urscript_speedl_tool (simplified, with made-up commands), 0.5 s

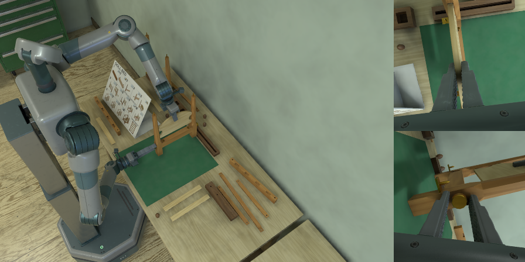R -221 1593 1074, 83 0 56, 20 -93 -30, 35. L -98 1428 1158, 16 98 11, 57 0 -82, 9. Base. Camera 2448, 1 80 60, 100 -2 0

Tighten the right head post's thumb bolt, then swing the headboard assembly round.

right: speedl(in_tool([-0.001, 0.000, 0.000, 0.00, 0.00, 1.82]), a=5)
right: rq_move(255)
left: speedl(in_tool([0.000, 0.000, 0.000, 0.00, 0.00, 0.00]), a=5)
left: rq_move(255)
set_base([0.000, 0.000, 0.000])
